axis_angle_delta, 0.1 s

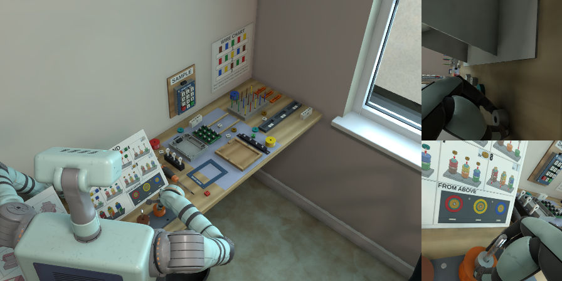R 497 -25 66, -5 30 -95, 98 18 0, 13, tips 13 22 104, 13 57 105, 6 38 53. L 533 382 13, 46 26 -85, -50 87 0, 9, tips 13 -24 104, 13 -54 106, 5 -37 57. Base. Camera -589 -406 1441, 73 12 -67, 16 -99 0

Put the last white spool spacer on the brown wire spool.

right position: 0.0 0.0 0.1; rotation: 0.91 -0.41 -0.06 0.1; gripper: 1.6; thumb: 0.0 -0.3 0.0; index: 0.0 0.2 0.0; middle: 0.0 0.0 0.2
left position: 0.0 0.0 0.0; gripper: 0.0; thumb: 0.0 -0.5 -0.1; index: 0.1 0.6 -0.1; middle: 0.0 0.0 -0.1
base: 0.0 0.0 0.0
